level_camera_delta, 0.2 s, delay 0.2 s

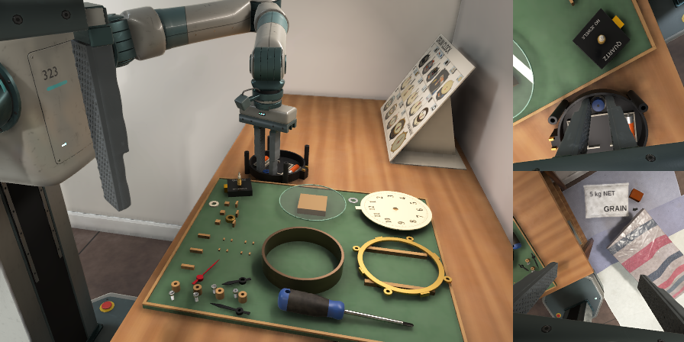R -158 159 215, 0 100 0, -74 0 -68, 128. L 24 481 890, 0 100 0, -84 0 54, 24. Base. Camera 508, 0 48 88, 100 0 0

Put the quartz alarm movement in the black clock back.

R500500500 L500478500500500500500 B500500500
